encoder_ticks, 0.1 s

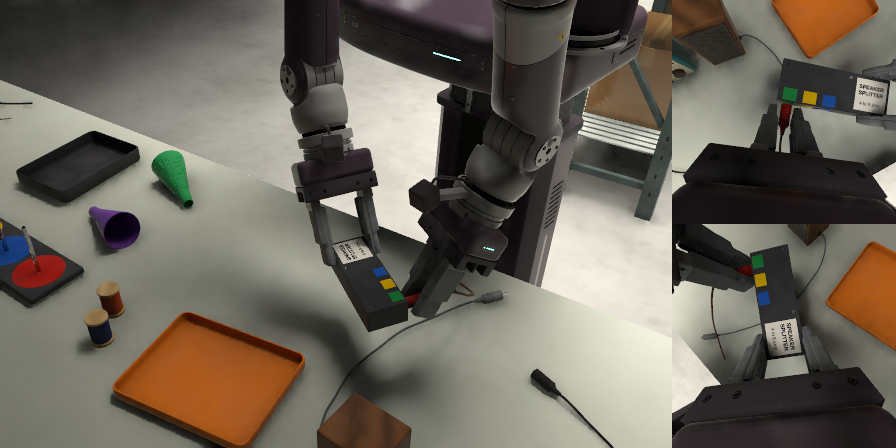R joints -35 24 65 82 136 25 16, 349 91 112, 19 49 -85, 90 -43 -5, 49. L joints 17 39 40 121 -25 -45 159, 354 210 107, 44 -18 -88, -43 -90 -3, 21. Torso joints 828. Camera 831 551 644, -57 -57 -59, -71 71 -1
1654,2318,2792,2984,3594,2334,2236,49,2244,2492,2505,3420,1762,1531,3855,21,828

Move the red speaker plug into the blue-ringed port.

1655,2317,2793,2984,3594,2336,2234,39,2243,2492,2505,3420,1762,1531,3855,0,828
